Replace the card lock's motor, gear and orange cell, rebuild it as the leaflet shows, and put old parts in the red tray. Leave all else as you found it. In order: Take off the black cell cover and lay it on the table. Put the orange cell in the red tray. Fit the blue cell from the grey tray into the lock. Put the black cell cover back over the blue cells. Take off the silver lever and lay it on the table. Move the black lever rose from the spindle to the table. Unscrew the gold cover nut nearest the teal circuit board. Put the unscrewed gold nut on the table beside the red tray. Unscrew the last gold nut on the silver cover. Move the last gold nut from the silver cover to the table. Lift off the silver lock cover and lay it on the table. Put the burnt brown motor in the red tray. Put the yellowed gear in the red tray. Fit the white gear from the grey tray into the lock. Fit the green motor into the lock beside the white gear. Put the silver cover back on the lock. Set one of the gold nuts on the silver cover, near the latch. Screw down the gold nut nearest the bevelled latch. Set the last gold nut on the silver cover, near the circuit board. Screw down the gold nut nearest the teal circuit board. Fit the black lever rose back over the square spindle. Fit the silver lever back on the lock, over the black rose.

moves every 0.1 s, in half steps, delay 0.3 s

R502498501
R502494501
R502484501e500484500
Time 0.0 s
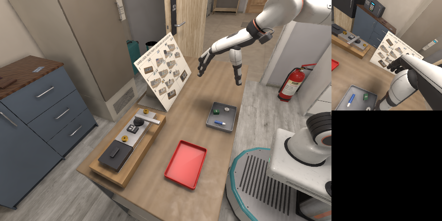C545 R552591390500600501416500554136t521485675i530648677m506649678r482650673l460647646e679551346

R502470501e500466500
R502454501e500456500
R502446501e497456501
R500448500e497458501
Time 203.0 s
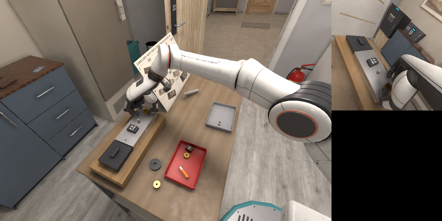C545 R467626371501600500400501493018t525539655i524593656m509562605r486557594l470555585e570554301

R504502552t499498501
R512500545t499499500
R477496522
R437498499
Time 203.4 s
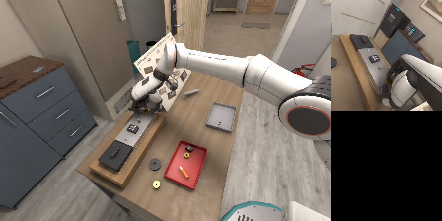C545 R472626377501600500400501492015t525541654i524594657m509562605r486557594l470555585e570559305

R454500480
R502500471
R522494462
R502496449
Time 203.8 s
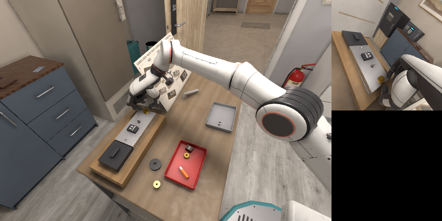C545 R465626381501600500400501493016t524540655i524593656m509562605r486557594l470555585e564569309

R486496450t504502500
R506498467t504506499
R530498498t502508498
R527496539t500503499
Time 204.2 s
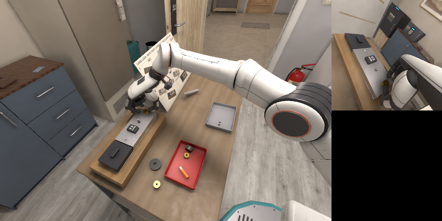C545 R466626372500600500400500493021t524535656i524593656m509562605r486557594l470555585e568558303

R506498566t499500500
R484502555
R465502520
R473498488
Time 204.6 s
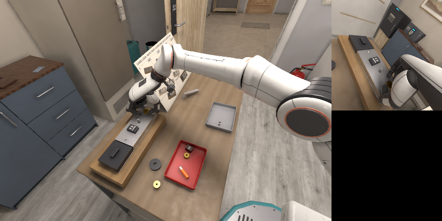C545 R470625376500600501400500493014t525542654i524593656m509562605r486557594l470555585e568561306

R504498471t500499500
R525496461t501500500
R504496450t503501500
R484498449
